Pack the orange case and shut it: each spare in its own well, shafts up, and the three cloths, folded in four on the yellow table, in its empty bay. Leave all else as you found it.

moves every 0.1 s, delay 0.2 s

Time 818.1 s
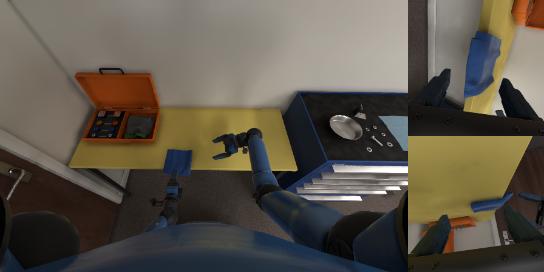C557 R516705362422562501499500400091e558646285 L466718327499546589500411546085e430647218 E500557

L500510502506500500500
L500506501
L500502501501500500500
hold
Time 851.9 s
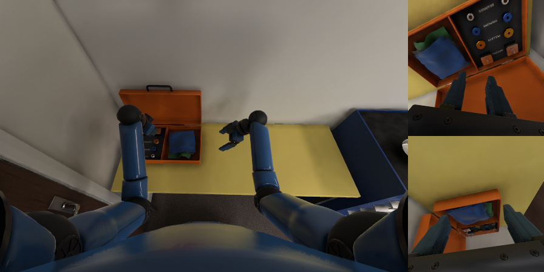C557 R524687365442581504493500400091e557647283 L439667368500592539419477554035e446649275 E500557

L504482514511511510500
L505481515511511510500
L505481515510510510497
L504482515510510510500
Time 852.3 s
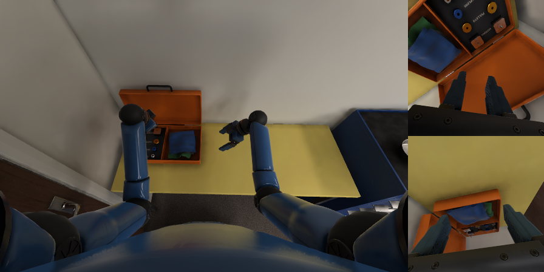C557 R524687365442581504493500400091e557647283 L441659374496585553434458562035e447650274 E500557

L505481515511511509500
L505481514511511509496
L505481514510510510500
L505481514510510510500
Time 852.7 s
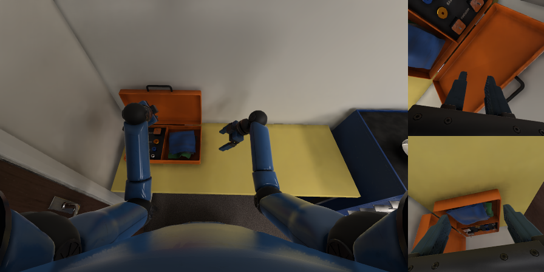C557 R524687365442581504493500400091e557647283 L443651381494574567453439564032e448650275 E500557

L506481514511511510500
L506481514511511510500
L506481515510510509500
L506483516510510509500
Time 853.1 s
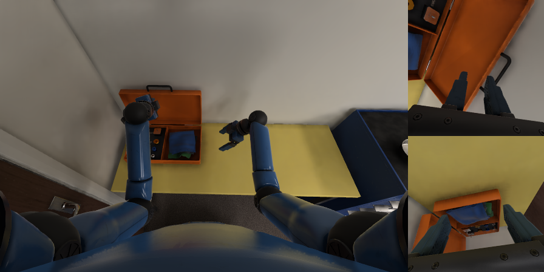C557 R524687365442581504493500400091e557647283 L445642388495562578474424559031e448650275 E500557

L504489519509508508500
L502494522507505507500
L502498521504504505500
L502500516503502504500
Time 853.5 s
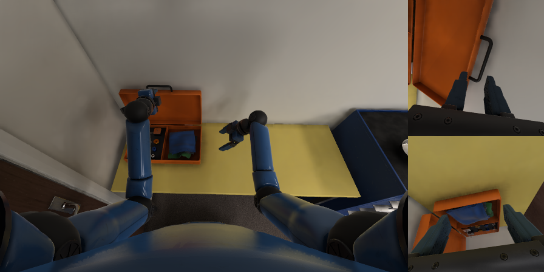C557 R524687365442581504493500400091e557647283 L447635395499550587493413549031e448649277 E500557

L501500508502501502500
hold
L499499499
hold
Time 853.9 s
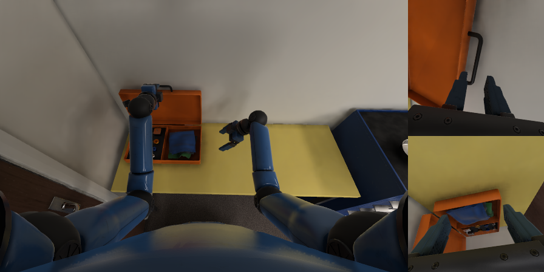C557 R524687365442581504493500400091e557647283 L448635402500546589500411546031e449648280 E500557

L500500500501500500497
L500504504504500500500
L499508509508500500500
L498509511511500500500
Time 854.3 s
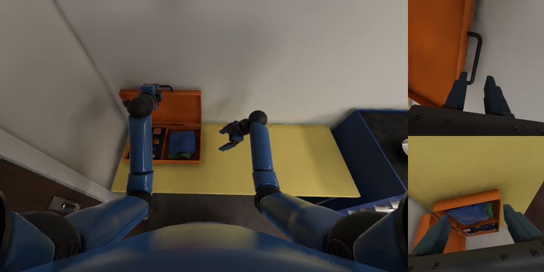C557 R524687365442581504493500400091e557647283 L448635402500545589500411545031e448648280 E500557

L498509511512500500495
L498509511512500500500
L499508510511500500500
L499506509508499500500
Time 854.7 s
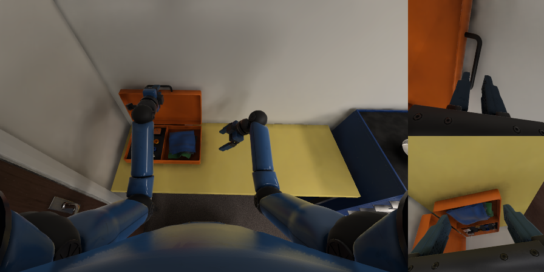C557 R524687365442581504493500400091e557647283 L447639407500531595500405531023e448649276 E500557

L500504508504499500500
L500502508502500500500
L500502508
L500501508
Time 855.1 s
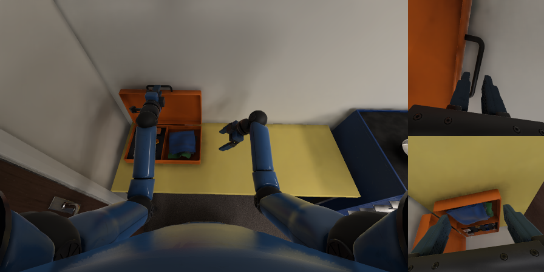C557 R524687365442581504493500400091e557647283 L447642411499520598500402520023e448649276 E500557

L500501508
L500501508
L500502508
L500502508
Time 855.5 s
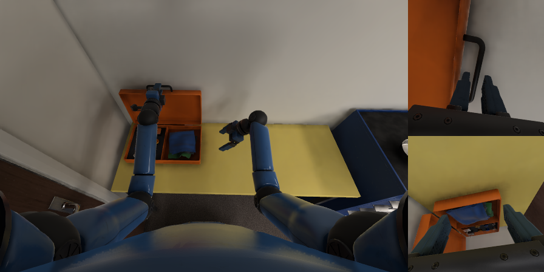C557 R524687365442581504493500400091e557647283 L447643415500519598500402519023e448648279 E500557

L500501508
L500501508
L500501507
L500500505
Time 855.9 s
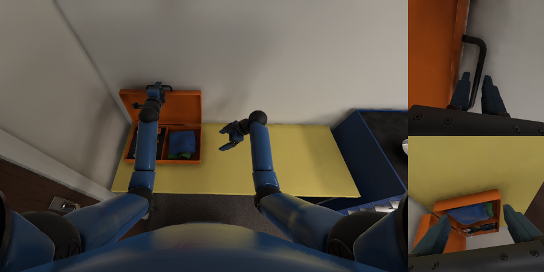C557 R524687365442581504493500400091e557647283 L447643419500519598500402519023e448647282 E500557

hold
hold
hold
L500500499
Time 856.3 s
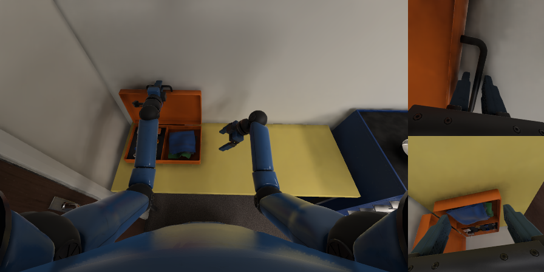C557 R524687365442581504493500400091e557647283 L447644421500519598500402519023e448646285 E500557

hold
L501500500
L502500500
hold
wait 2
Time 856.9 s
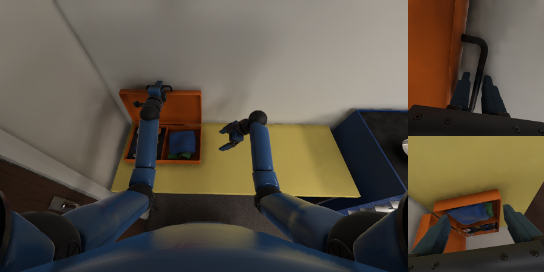C557 R524687365442581504493500400091e557647283 L447644421500519598500402519023e448646284 E500557

L500499500500500500497
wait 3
L500499500500500500497
hold
L500500500500500500497
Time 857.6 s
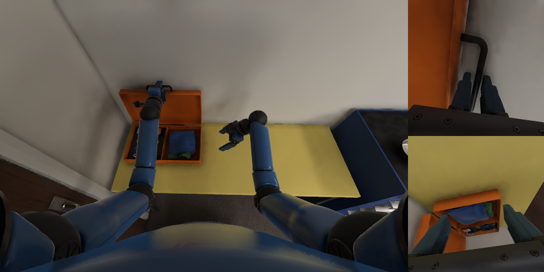C557 R524687365442581504493500400091e557647283 L447644421500519598500402519020e448646285 E500557

hold
L500500500500500500497
hold
L500499500500500500497
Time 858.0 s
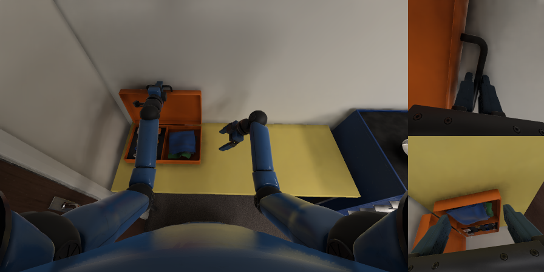C557 R524687365442581504493500400091e557647283 L447644421500519598500402519015e448646285 E500557

hold
hold
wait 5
L499498493500500499500
L499497486499500499500
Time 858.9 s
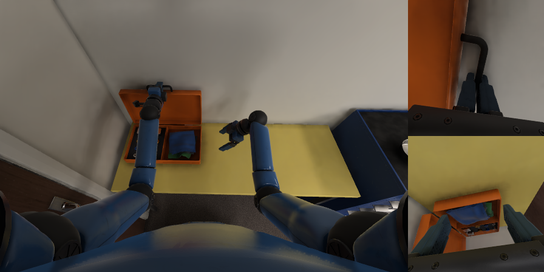C557 R524687365442581504493500400091e557647283 L447644421500519598501402519010e448646285 E500557

L500497482498500499500
L500496482498500499500
L500497482
L500497482499500499500
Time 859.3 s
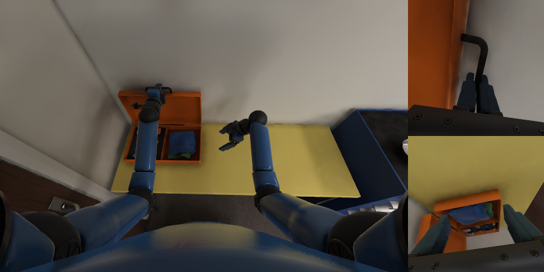C558 R524687364442581504493500400091e557647282 L447644416499521598501402521010e448648280 E500557

L500497482498500499500
L500497481
L500496481499501499500
L500496481499501498500
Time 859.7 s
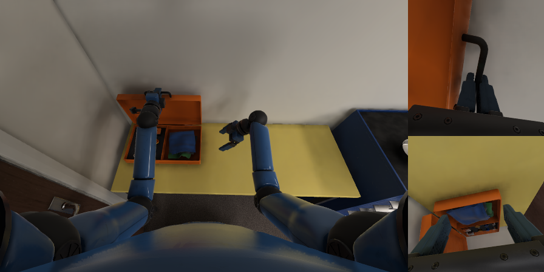C558 R524687365442581504494500400091e557647282 L447644410499524597501403524010e449650274 E500557

L500496480499500498500
L500496480499500499500
L500496480
L500495479500500499500
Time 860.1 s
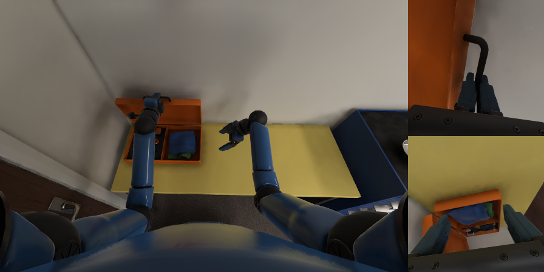C558 R524687364442581504494500400091e557647282 L447645401500527596500404527010e449651267 E500557

L500496478499500499500
L499497479499500499500
L498498481499500499500
L498498483
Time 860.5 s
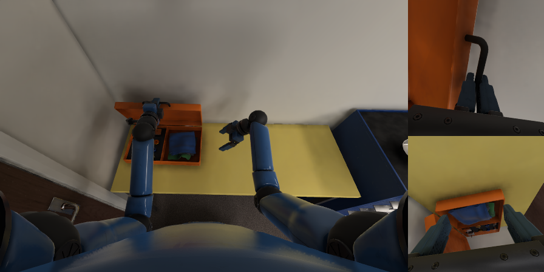C558 R524687364442581504494500400091e557647282 L447646393500530596500404530010e448653260 E500557

L498497489
L499496494
hold
L498495496
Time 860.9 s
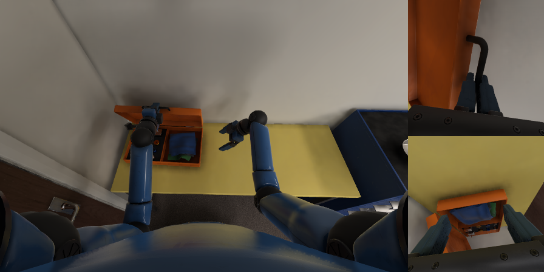C558 R524687364442581504493500400091e557647282 L447647388500531595500405531010e448653255 E500557

hold
L498495496500500499496
L499497497501500499509
L501499498501500499500
L500501492500499499500
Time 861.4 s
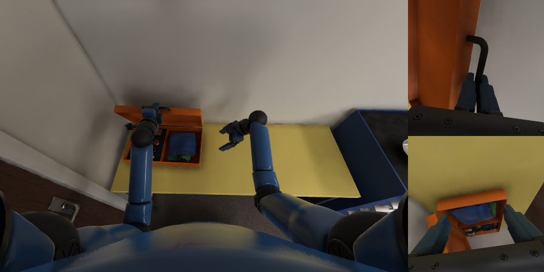C558 R524687364442581504493500400091e557647282 L447647388500532595501405532010e448653256 E500557

L498503486499499499500
L497504482498500499500
L498505481
L498506481498500499500
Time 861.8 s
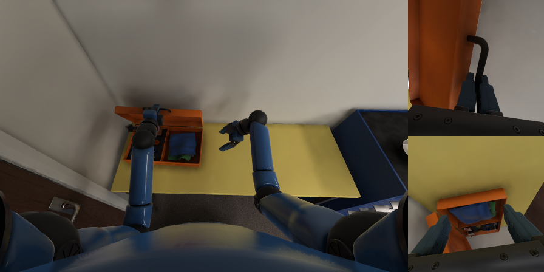C558 R524687364442581504493500400091e557647282 L448648386499531595501405531010e448653253 E500557

L498507480497500499500
L498508481
L498508482498500500500
L498509482
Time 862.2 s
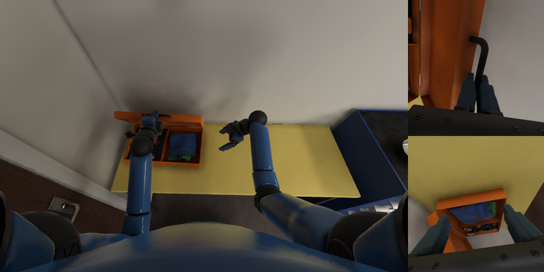C558 R524687364442581504494500400091e557647282 L448651379500534594500406534011e449654247 E500557

L499510482498500499500
L499511482497500499500
L499511483497500499500
L499511484
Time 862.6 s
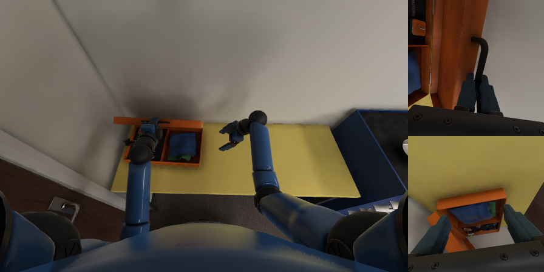C558 R524687365442581504493500400091e557647282 L447655372500536593500407536011e449653240 E500557

L499512485498500500500
L499512486497500500500
L499515487497500499500
L499514489
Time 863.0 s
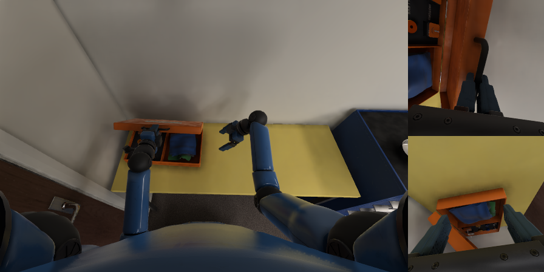C557 R524687365442581504493500400091e557647283 L447660366500539592500408539011e449652233 E500557

L500512491498500499500
L500507496
hold
hold
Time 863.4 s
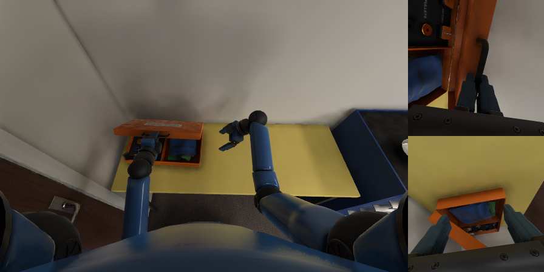C557 R524687365442581504494500400091e557647283 L446666361500542591500409542011e449652229 E500557

hold
L500505497499500500500
L500509492
L500512490498500499500
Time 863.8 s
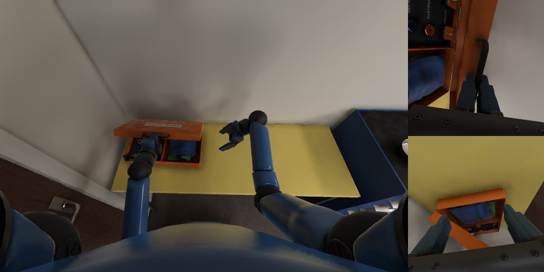C557 R524687365442581504493500400091e557647283 L446666360500542591500409542011e449651228 E500557

L500513490
L500513490498500499500
L500513490
L500513491498500500500
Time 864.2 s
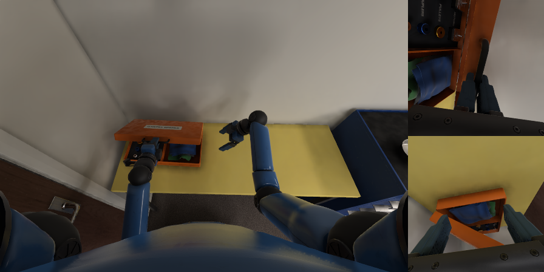C557 R524687365442581504493500400091e557647283 L446672356500544590500410544011e450650224 E500557

L500513492498500500500
L500513492498500499500
L500514492498500499500
L500514493498500499500
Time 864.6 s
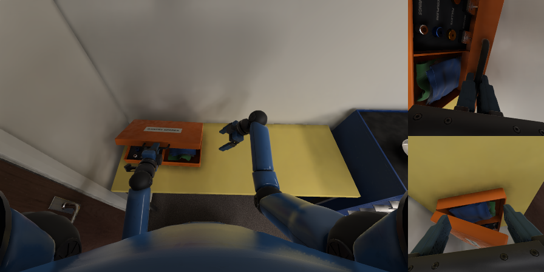C557 R524687365442581504493500400091e557647283 L446678352500547588500412547011e450649220 E500557

L500514493498500499500
L500515493
L500515494498500499500
L500514495
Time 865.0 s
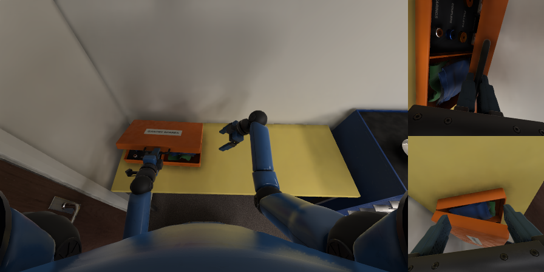C557 R524687365442581504493500400091e557647283 L446683349500549587500413549011e450649218 E500557

L500514495498500500500
L500515495498500500500
L501515496498500499500
L501515496498500499500
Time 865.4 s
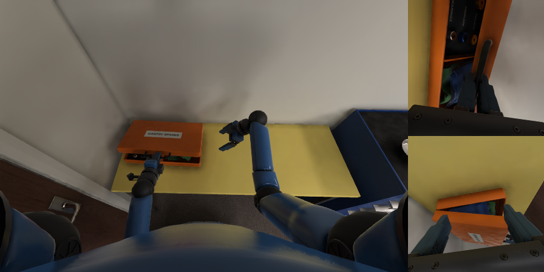C557 R524687365442581504493500400091e557647283 L446691346500551586500414551011e451648217 E500557

L500514497
L500514498498500499500
L501512498
L501506499
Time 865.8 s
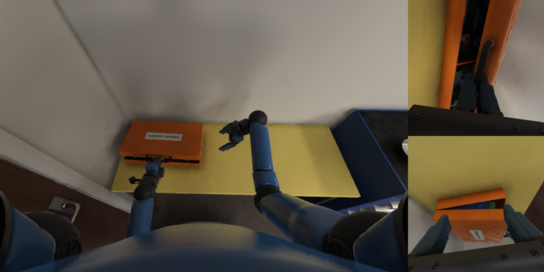C557 R524687365442581504493500400091e557647283 L446698344500553585500415553011e451648217 E500557

hold
L501500501
hold
hold
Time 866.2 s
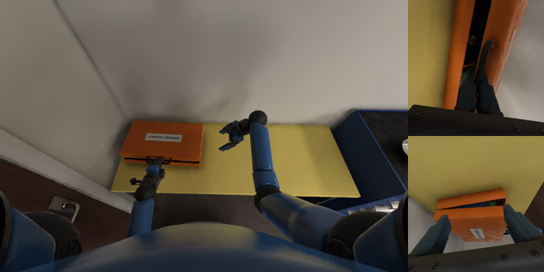C557 R524687365442581504493500400091e557647283 L446701343500554584500416554011e451648217 E500557

L501501500
L501505500499500500500
L501507500
L501505500499500499500
